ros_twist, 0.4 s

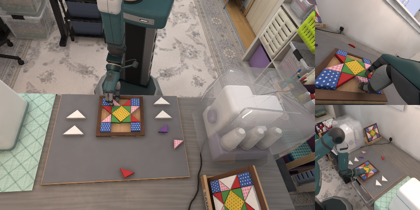R 491 82 44, 30 23 -93, 95 -13 27, 15, tips 15 26 125, 15 68 125, 7 44 74. Base. Camera 937 280 782, -56 -1 -83, -23 96 14

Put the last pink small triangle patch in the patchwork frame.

twist: {linear: {x: -0.006, y: 0.001, z: 0.033}, angular: {x: 0.00, y: 0.00, z: 0.00}}
gripper: {position: 0.015}
thumb: {thumb_x: 0.000, thumb_y: 0.000, thumb_z: 0.000}
index: {index_x: 0.000, index_y: 0.000, index_z: 0.000}
middle: {middle_x: 0.000, middle_y: 0.000, middle_z: 0.000}
cmd_vel: {linear: {x: 0.000, y: 0.000}, angular: {z: 0.000}}
